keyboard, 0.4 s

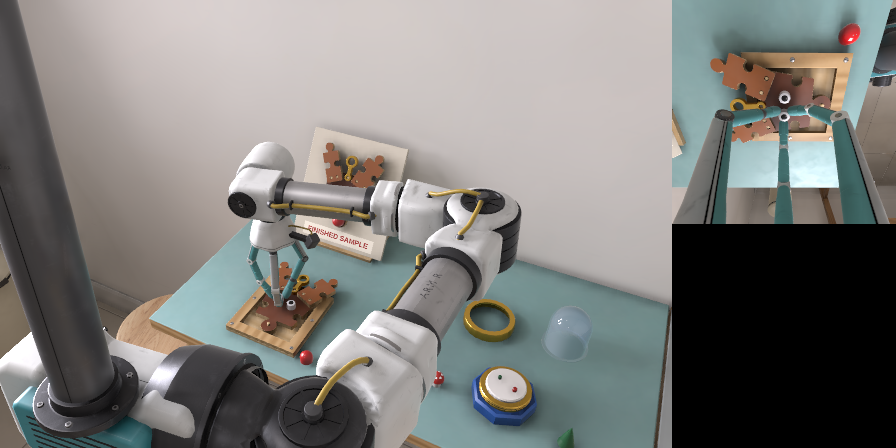R -120 818 819, 0 100 0, -84 0 -54, 13, tips 0 -12 199, 11 6 199, -12 6 199. Camera 1671, -1 62 79, 100 1 0

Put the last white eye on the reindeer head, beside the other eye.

> f2 x13 thumb 0 1 -1 middle 1 0 -1
